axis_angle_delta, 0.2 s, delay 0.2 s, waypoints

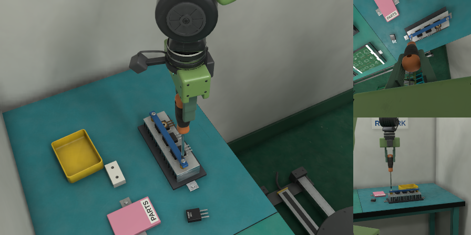R 693 69 233, 0 -1 -100, 45 -89 1, 31. Base. Camera 625 533 769, 12 -64 -76, -99 -17 -1

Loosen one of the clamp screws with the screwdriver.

position: -0.1 0.0 -0.3; rotation: 0.94 0.30 -0.16 0.2; gripper: 0.0
base: 0.0 0.0 0.0
